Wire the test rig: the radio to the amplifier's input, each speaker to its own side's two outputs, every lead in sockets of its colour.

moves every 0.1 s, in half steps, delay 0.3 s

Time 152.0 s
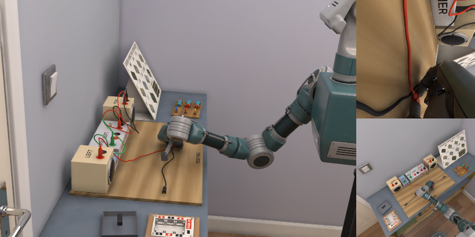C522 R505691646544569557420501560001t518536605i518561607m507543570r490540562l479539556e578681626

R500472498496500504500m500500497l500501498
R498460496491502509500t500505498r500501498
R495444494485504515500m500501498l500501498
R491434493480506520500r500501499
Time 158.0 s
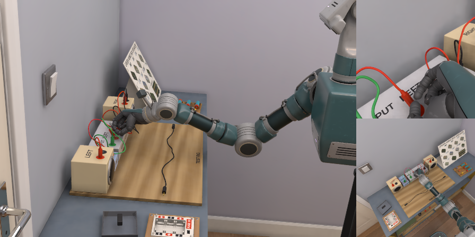C522 R449674630437572469452496588001t517535607i518559607m507543571r490540563l479539557e568673631

R489498493505500486500l501500501
R487498491505500486500r500500501e470470497
R485496491505500488500e470466503
R490498495505500491500e479472508
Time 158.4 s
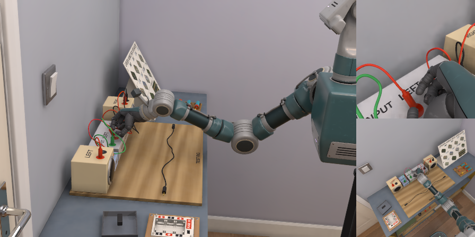C522 R448674630445578472452498588011t517529607i517566608m506543574r490540565l478539559e564669631

R494500497e487482509
Re495492507
hold
hold
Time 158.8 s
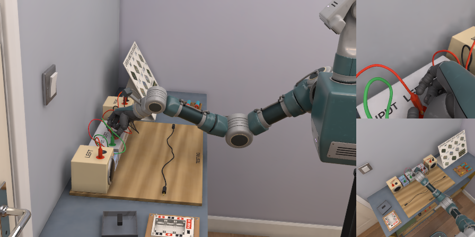C522 R445675628452584474451499587011t517529607i517566608m506543574r490540566l479539559e559664631

Rt500502500i500499500
Rt500505500i501495500
hold
R502498498i500495500
Ri500495500
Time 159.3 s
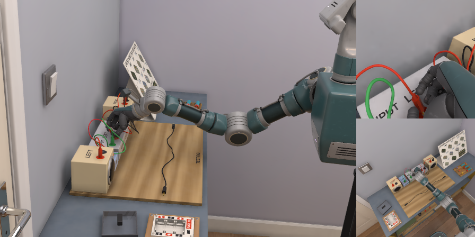C522 R445675628452584474451499587010t517530607i517565608m506543574r490540566l479539559e559663632

Rt500501500i500495500
Rt500502500i501495500
Rt500500499i500500499
Rt500501498i500498498
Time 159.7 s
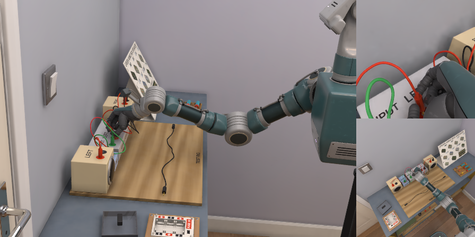C522 R445675628452584474451499587003t517534607i518559608m506543574r490540566l479539559e559663632

Rt501504497i501495496m500500497r500500497l500500498
Rt501506497i502492496
Rm500500497r500500497l501500497
Rt500505499i500495499m500500497r500500497l501501497
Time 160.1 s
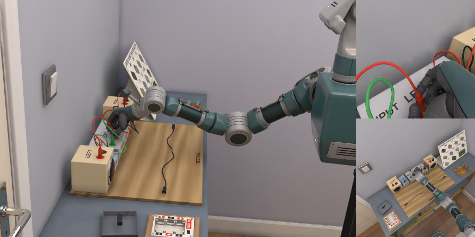C522 R445675628452584474451499587001t517534606i518557608m506543574r490540566l479539559e559663632

Ri500496499m500500497
Rt500505499i500496499m500500497r500500497l500500498
Rt500505498i501496498m500500497r500500497l500500498
Rt500505498i501496498m500500497l500500498
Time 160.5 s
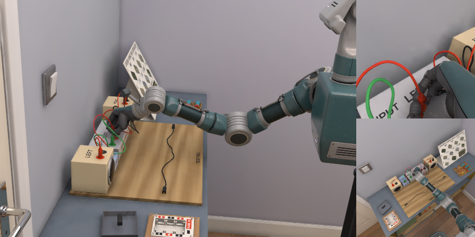C522 R445675628452584474451499587000t518538605i519552606m506543569r490540562l479539556e559663632

Rt500505498i501495498r500501498l500501498
Ri500496499m500501498r500501498l500501498
Rt500502500i500498500
Rm500501500r500502499l500501500
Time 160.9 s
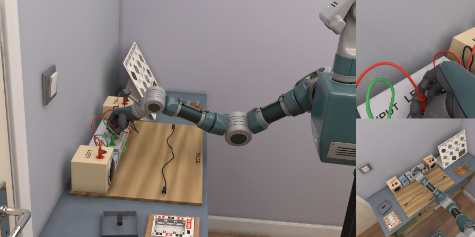C522 R445675628452584474451499587000t518539605i520550606m506543565r490540559l479540553e559663632

Rt500503499m500500502r499502500
Rt500504498i500497498
Rt501505498i501496498m500501500
Ri501496498m500501499r500501499l500500499
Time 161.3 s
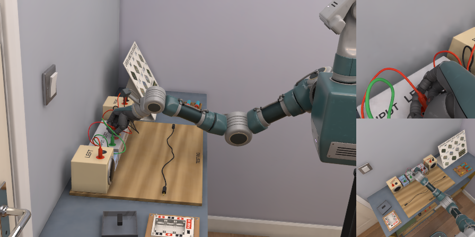C522 R445675628452584474451499587000t518539606i520550607m506544563r490542557l478541552e559663632

Rt500503499i500497499
Rt500503499m500499501r500500501l501500500
Ri500497498l501500501
Rt501505498i501496498r500500501
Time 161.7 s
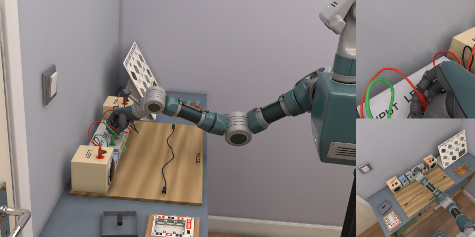C522 R445675628452584474451499587000t518540606i520550607m506545564r490543557l478541552e559663632

Rt501503498i501497498
hold
R502498498498500500500m500500501r500499500
R502496496496498504500
